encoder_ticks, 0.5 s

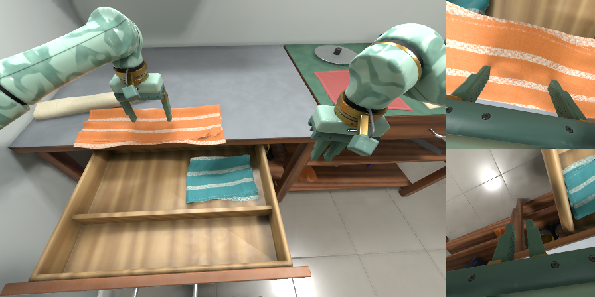R joints 106 59 -80 126 -128 119 -143, 465 -243 831, 0 0 -100, 18 98 0, 18. L joints 104 30 -78 79 125 -121 88, 637 183 814, -1 1 -100, 2 100 1, 92. Torso joints 137. Base. Head -3 52. Camera 242 -4 1158, 61 -3 -79, -5 -100 0
3256,2720,1136,3480,594,3403,417,18,3230,2391,1155,2944,3469,671,3050,92,137,0,0,2048,2013,2640

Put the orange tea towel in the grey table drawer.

3256,2720,1136,3479,595,3402,417,18,3218,2395,1159,2951,3454,684,3046,92,137,0,0,2048,2014,2640
